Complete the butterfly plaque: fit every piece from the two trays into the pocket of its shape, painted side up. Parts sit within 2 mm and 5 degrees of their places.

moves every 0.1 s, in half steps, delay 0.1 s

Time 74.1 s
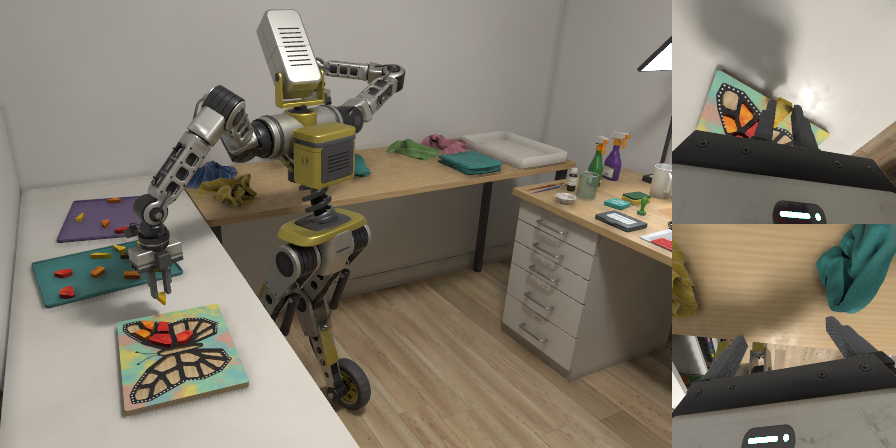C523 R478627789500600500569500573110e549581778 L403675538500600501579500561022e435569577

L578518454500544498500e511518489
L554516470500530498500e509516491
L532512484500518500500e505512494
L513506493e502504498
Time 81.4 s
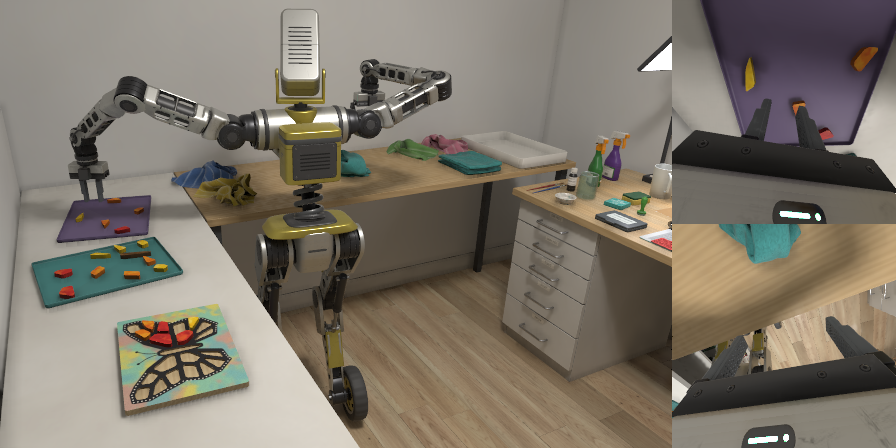C523 R528627783500600500595500532110e585580740 L298670681500600500600500501035e352578652

L447540508500494500500
L432538510500492502500
L445532506500492500500
L466522500
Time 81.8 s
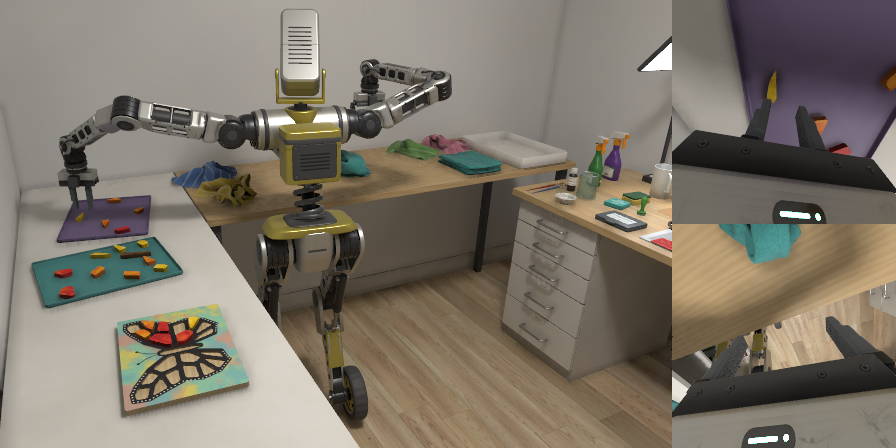C523 R528627783500600500595500532110e585580740 L287678683501600500600499507035e346594655

L482512500500498502500
hold
hold
hold
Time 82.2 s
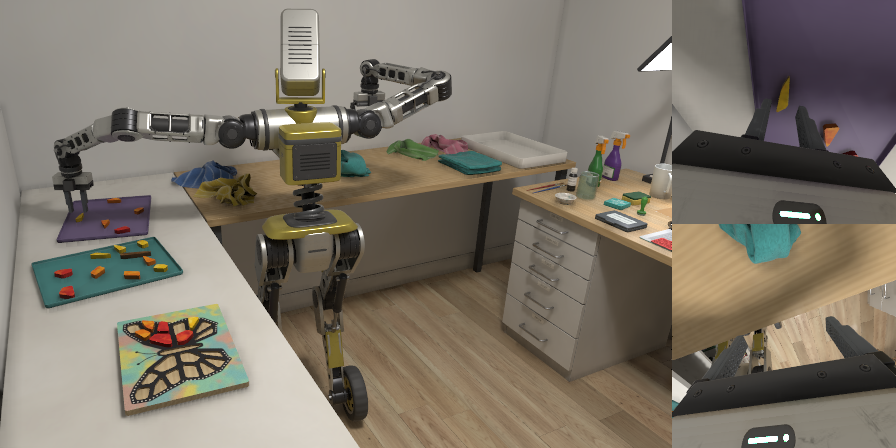C523 R528627783500600500595500532110e585580740 L284680682500600500600500508035e346599655

L500508500500500500495
L500516500
L498522500500500500495
L498522500
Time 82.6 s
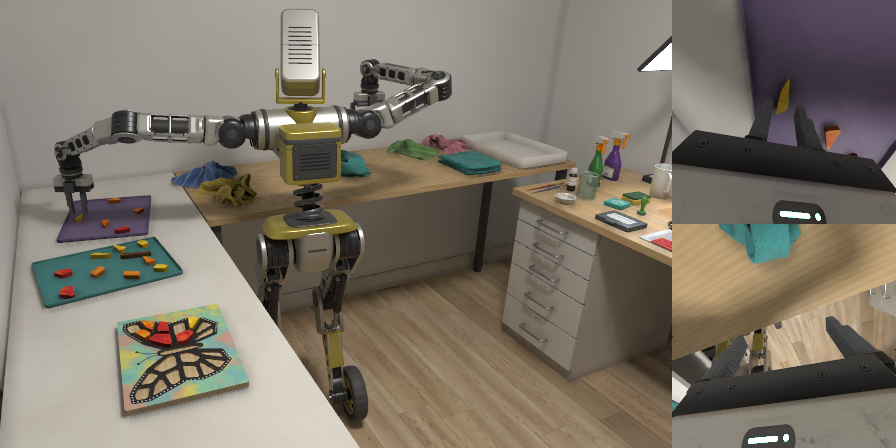C523 R528627783500600500595500532110e585580740 L284683682500600500600500508025e346601655

L500518500
L500510500
L500506500
L500502500500500500495
